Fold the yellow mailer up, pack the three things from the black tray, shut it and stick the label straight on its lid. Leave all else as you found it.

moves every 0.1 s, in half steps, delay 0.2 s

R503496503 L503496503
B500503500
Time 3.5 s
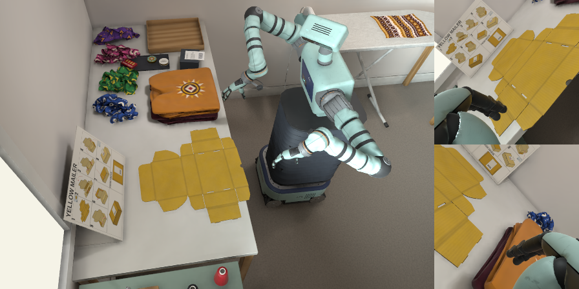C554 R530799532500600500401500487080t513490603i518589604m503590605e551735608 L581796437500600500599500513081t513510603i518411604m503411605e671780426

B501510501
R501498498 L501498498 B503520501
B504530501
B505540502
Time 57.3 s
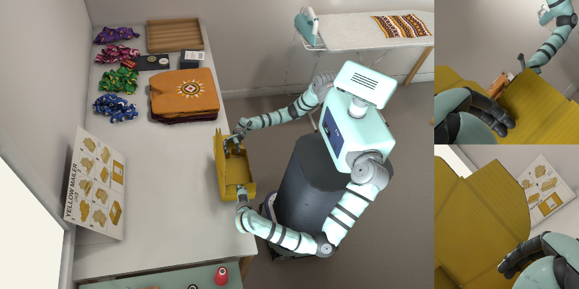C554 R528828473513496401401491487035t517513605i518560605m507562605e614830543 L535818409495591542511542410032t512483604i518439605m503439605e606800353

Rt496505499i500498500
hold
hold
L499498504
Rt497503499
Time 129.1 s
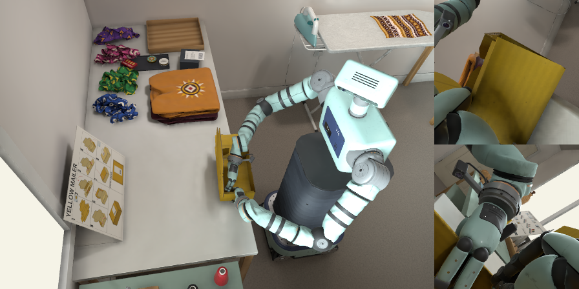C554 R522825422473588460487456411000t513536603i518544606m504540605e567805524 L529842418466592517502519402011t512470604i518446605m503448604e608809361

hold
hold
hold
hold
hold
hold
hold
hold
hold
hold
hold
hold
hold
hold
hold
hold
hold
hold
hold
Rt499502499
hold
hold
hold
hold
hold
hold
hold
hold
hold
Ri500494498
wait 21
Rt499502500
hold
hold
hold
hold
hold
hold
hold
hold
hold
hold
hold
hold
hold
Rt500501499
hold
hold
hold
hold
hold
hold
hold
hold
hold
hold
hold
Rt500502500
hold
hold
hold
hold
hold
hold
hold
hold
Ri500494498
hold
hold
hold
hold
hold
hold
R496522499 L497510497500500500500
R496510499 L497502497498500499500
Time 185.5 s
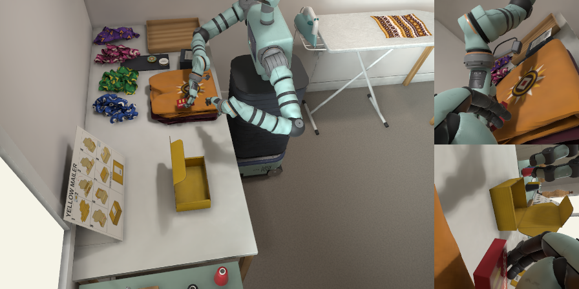C554 R470811535444582487515494401043t512510605i518566606m504565605e487786634 L505802516483597519561526425060t513497604i518425606m503424605e595785477

B500541500
B500548500
B500554500
B499559500
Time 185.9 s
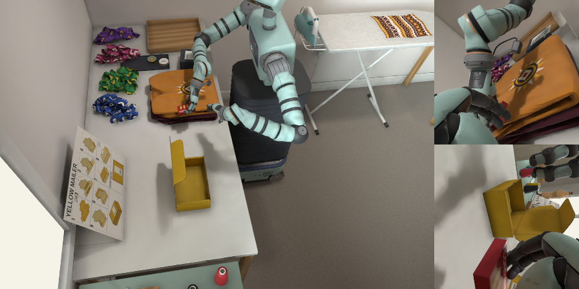C554 R472811522444582487515494401043t512510605i518566606m504565605e489786622 L508802503483597520561526425060t513497604i518425606m503424605e597785465

B499563500
B500566500
B500567500
B500567500
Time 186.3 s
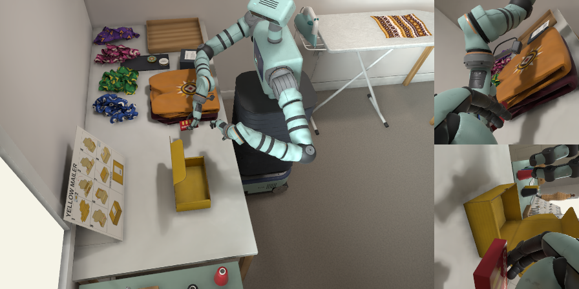C554 R477811497444582487515494401043t512510605i518566606m504565605e494786597 L512802478483597520561526425060t513497604i518425606m503424605e601785440

B500566500
B499563500
B499559500
B500554500
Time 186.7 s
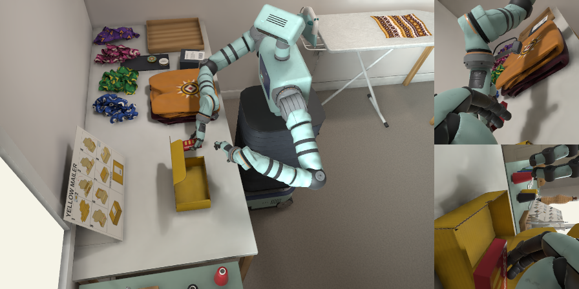C554 R482811468444582487515495401043t512510605i518566606m504565605e498786569 L517803449483597520561526425060t513497604i518425606m503424605e606785411

B500547500
B500539500
Rt502517498i498487498m501495499 B500531500
B500522500
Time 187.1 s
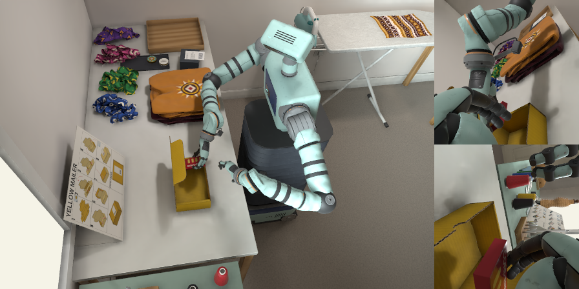C554 R486811442444582487515495401043t512510605i518566606m504565605e503786542 L522803423483597520561526425060t513497604i518425606m503424605e610785384

B500512500
Rt501518497
hold
hold
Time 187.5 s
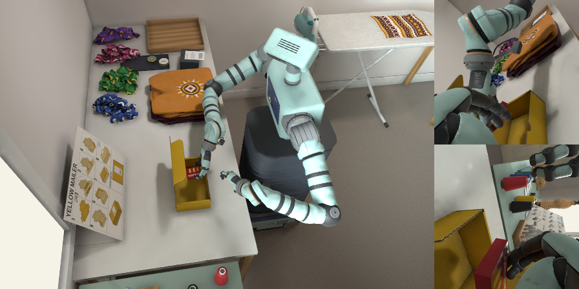C554 R488811434444582487515495401043t513510605i518567606m504565605e504786536 L523803415483597520561526425060t513497604i518425606m503424605e611784378

hold
hold
R479528497499500504500
R456560499499500510500
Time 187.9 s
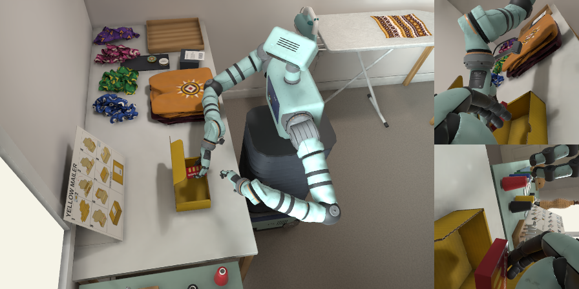C554 R488811435444582487515494401043t513510605i518567606m504565605e504786535 L523802416483597520561526425060t513497604i518425606m503424605e612785378

R459576502499500510500
R472578502498500511500
R486576501498500511500
R496570502499500507500
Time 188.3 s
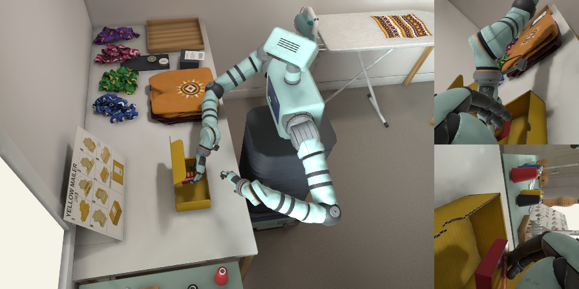C554 R481822434440579487515495401043t513510605i518567606m504565605e506790535 L523803415483597520561526425060t513497604i518425606m503424605e612785378

R500556503499500504500
R503540503
R502520504
hold
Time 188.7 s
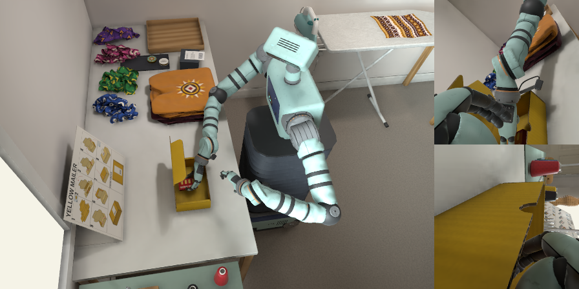C554 R478838433436576486515495401043t513510605i518567606m504565605e511797535 L523802415483597520561526425060t513497604i518425606m503424605e612785378

hold
hold
Rt500509499i499493499m500497500
Rt501500500i500499500m500499500
Rt500499500i500501500m500501500
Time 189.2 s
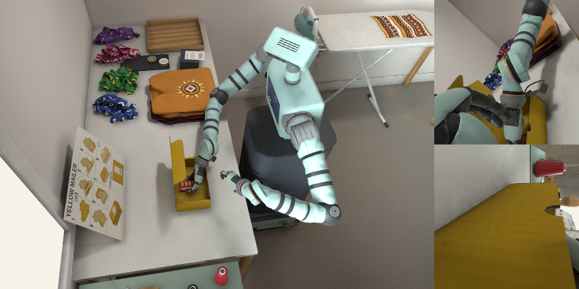C554 R478841434436575486515495401043t513510605i518567606m504565605e512798535 L523802415483597520561526425060t513497604i518425606m503424605e612785378

Rt500499500i500502500m500502500
Rt500499500i500502500m500503500
Rt500498500i500503500m500504500
Rt500493500i500508500m500512500
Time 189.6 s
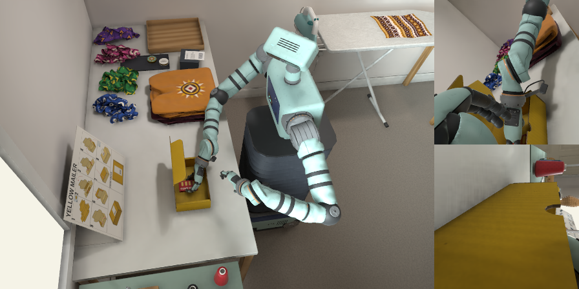C554 R478841434436575486515495401046t513508605i518569606m503565605e512798535 L523802415483597520561526425060t513497604i518425606m503424605e612785378

Rt500488500i500512500m500515500
Rt500490500
Rt500495500
hold
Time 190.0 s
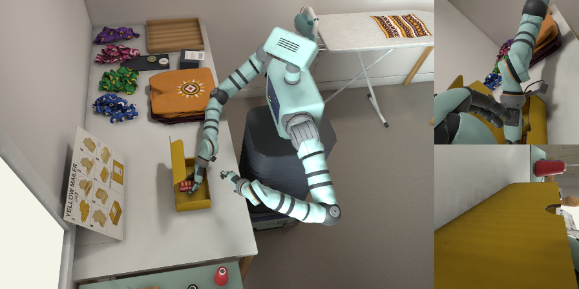C554 R478841434436575486515495401068t513499605i518579606m503579605e512798535 L523803415483597520561526425060t513497604i518425606m503424605e612785378

hold
R503478503501500498500
R506442505501500496500
R511410512501500490500
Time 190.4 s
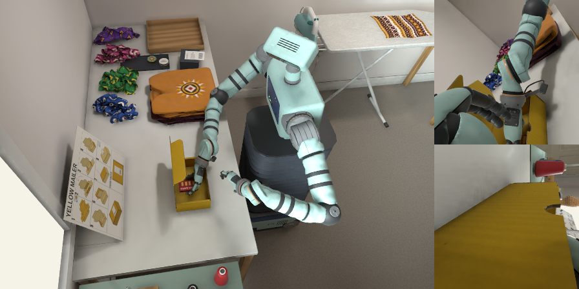C554 R478839434436576487515495401073t513496605i518582606m503582605e511798535 L523803415483597520561526425060t513497604i518425606m503424605e612785378

R517394520502504483500
R516404546501516477500e469464526
R510434580502530476500
R505458605502542473500
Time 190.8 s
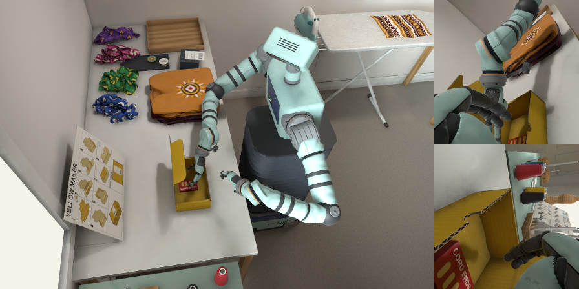C554 R481820439445583490510495401073t513496605i518582606m503582605e505790539 L523803415483597520561526425060t513497604i518425606m503424605e612785378

R503470613503546471500
R496476615502546473500
R488480616500546476500
R478486615498546477500
